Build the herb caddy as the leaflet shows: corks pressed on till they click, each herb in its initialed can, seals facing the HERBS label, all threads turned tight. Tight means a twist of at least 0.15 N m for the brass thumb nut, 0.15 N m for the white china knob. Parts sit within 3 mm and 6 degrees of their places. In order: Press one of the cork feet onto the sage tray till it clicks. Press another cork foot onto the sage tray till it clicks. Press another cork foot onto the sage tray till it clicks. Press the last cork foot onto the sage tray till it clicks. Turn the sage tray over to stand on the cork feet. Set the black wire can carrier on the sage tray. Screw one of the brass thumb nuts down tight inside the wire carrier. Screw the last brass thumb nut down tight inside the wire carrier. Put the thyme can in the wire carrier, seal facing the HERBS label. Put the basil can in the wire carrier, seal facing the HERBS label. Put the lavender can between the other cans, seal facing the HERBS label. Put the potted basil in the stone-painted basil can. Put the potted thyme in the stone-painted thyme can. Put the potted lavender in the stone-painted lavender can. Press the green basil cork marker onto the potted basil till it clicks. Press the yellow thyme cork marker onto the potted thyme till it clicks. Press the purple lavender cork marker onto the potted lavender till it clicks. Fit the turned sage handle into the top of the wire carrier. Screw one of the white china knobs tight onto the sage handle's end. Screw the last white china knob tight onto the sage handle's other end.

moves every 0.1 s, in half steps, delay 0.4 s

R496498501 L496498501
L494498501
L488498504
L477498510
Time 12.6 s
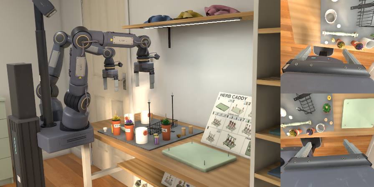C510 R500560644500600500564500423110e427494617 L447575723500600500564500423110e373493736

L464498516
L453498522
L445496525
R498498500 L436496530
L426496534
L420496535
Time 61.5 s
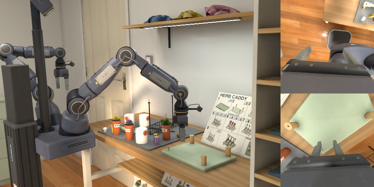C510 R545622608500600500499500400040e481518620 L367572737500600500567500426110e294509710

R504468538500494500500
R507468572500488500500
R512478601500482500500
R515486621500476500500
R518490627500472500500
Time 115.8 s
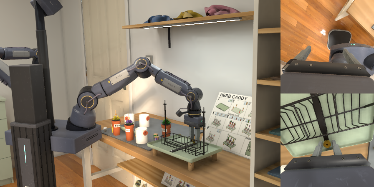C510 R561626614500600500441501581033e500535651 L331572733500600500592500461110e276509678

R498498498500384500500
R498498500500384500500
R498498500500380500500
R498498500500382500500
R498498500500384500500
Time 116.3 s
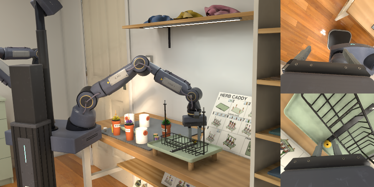C510 R561626613501600500401501484033e498532645 L331572733500600500592500461110e276509678

R498498500500384500500
R498498500500384500500
R498498500500384500500
R498498500500382500500
R500498498500384500500
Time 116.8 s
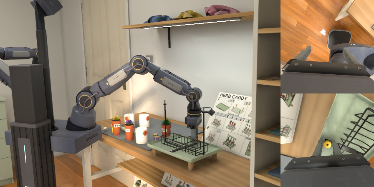C510 R561626613500600500471500404033e496530639 L331572733500600500592500461110e276509678

R500498500500382500500
R498498500500384500500
R498498500500384498500
R498498500500382498500
R498498500500382500500
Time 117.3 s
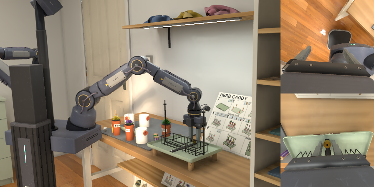C510 R561626613499600500572501431033e495530633 L331572733500600500592500461110e276509678

R498498500500398500500
R498498500500422500500
R498498500500448500500
R498498500500478500500
hold
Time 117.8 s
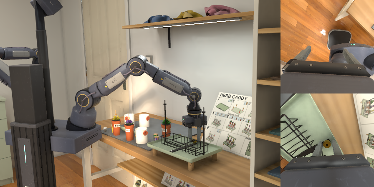C510 R561626613500600500595500532033e493530628 L331572733500600500592500461110e276509678

hold
R498498500500500500467
hold
hold
hold
R500498500
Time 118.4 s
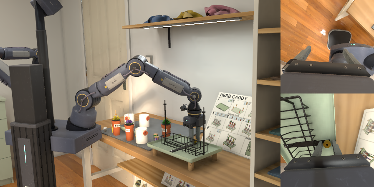C510 R561626613500600500580501560033e493530626 L331572733500600500592500461110e276510678

hold
R500498500500504498500
R500498500500524498500
R500498500500550500500
R500498500500582500500
R500498500500606500500
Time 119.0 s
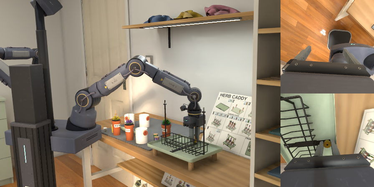C510 R560626613499600500580501560025e493530626 L331572733500600500592500461110e276510678

R498498500500616500500
R498498500500616500500
R498498500500618500500
R498498500500616500500
R498498500500618500500
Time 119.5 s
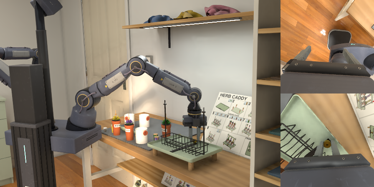C510 R560626613499600500600501496025e494530629 L331572733500600500592500461110e276510678

R498498500500616500500
R498498500500616500500
R498498500500616500500
R498498500500618500500
R498498500500616500500
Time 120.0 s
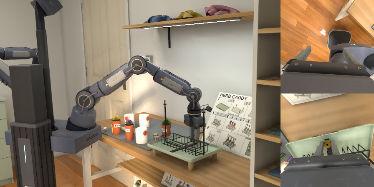C510 R561626613500600501541501409025e495530634 L331572733500600500592500461110e276510678

R498498500500616500500
R498498500500616500500
R498498500500618500500
R498498500500618500500
R498498500500618500500
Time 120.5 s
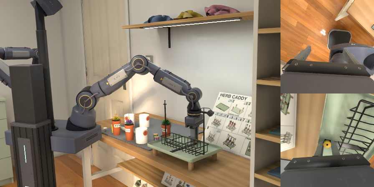C510 R561626613500600500437501422025e497530640 L331572733500600500592500461110e276510678

R498498500500616500500
R500498500500616500500
R500498500500618500500
R498498500500618500500
R498500500500618500500
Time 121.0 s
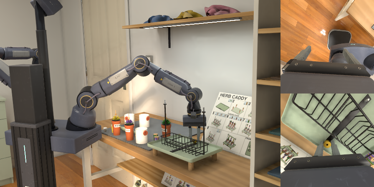C510 R561626613500600500402501521025e498532646 L331572733500600500592500461110e276510678

R498500500500616500500
R498500500500612500500
R498498500500594500500
R498498500500568500500
R498498500500536500500
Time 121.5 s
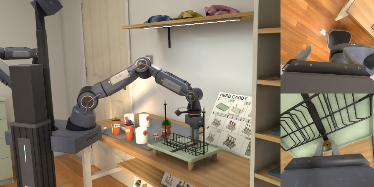C510 R561626613500600499474501597025e500535652 L331572733500600500592500461110e276510678

R498498500500512500500
hold
hold
R498498500500498500510
R498498500500500500508
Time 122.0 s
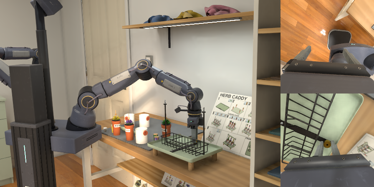C510 R561626613500600499537501593025e501538655 L331572733500600500592500461110e276510678

hold
hold
hold
hold
R498498500500494500500
R498498500500474500500
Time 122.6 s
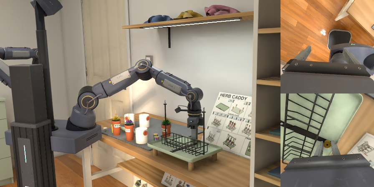C510 R561626613500600499538501593033e501538655 L331572733500600500592500461110e276510678

R498498498500450498500
R498498498502420498500
R498498500500396500500
R500498500500386500500
R500498500500382500500
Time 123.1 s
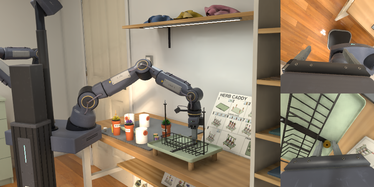C510 R561626614500600499525501597033e501538655 L331572733500600500592500461110e276510678

R498498498500382500500
R498498500500384500500
R498498500500384500500
R498498500500384500500
R498498498500384500500
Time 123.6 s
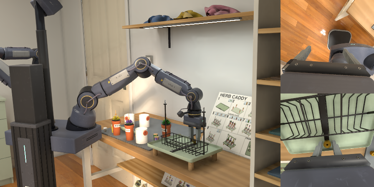C510 R561626613500600500431500573033e500534650 L331572733500600500592500461110e276510678

R498498500500384500500
R498498500500382500500
R498498500500382500500
R498496500500382500500
R498496500500382500500
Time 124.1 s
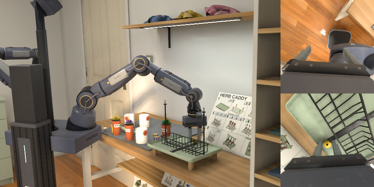C510 R561626613500600500404500472033e498532644 L331572733500600500592500461110e276509678

R498498500500384500500
R498500500500382500500
R498498498500382500500
R498498500500382500500
R498498500500384500500
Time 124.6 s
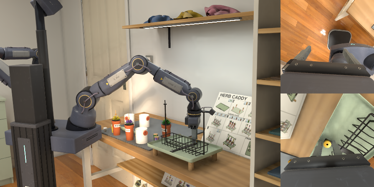C510 R561626613500600500482500402033e496530638 L331572733500600500592500461110e276509678

R498498500500380500500
R498498500500382500500
R500498500500384500500
R500498500500384500500
R498498500500388500500
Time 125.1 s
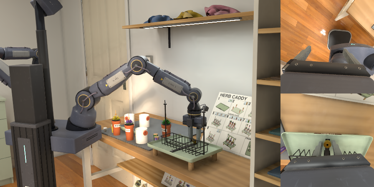C510 R560626613500600500580500440033e495530632 L331572733500600500592500461110e276509678

R498498500500408498500
R498498500500432498500
R498498500500464500500
R498498500500488500500
hold
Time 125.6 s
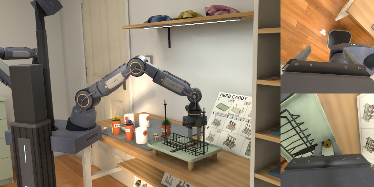C510 R561626613499600500591501541033e493530627 L331572733500600500592500461110e276509678

hold
R498498500500500500467
hold
hold
hold
hold
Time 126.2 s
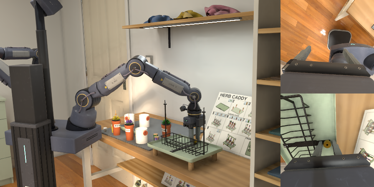C510 R561626613500600499579500561033e493530625 L331572733500600500592500461110e276510678

hold
R498498500500514500500
R498498500500538500500
R498498500500566500500
R498498500500594500500
R498498500500612500500
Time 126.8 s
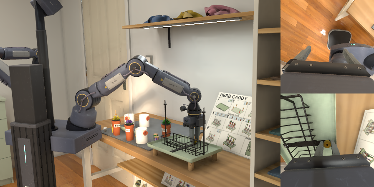C510 R561626613500600499579500562025e493530625 L331572733500600500592500461110e276510678

R498498500500616500500
R498498500500616500500
R498498500500620500500
R498498500500616500500
R498498500500616500500
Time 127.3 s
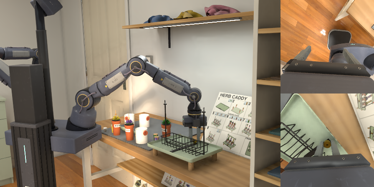C510 R561626613500600500600500496025e494530629 L331572733500600500592500461110e276510678

R498498500500618500500
R498498500500620500500
R498498500500620500500
R498498500500618500500
R498498500500614500500
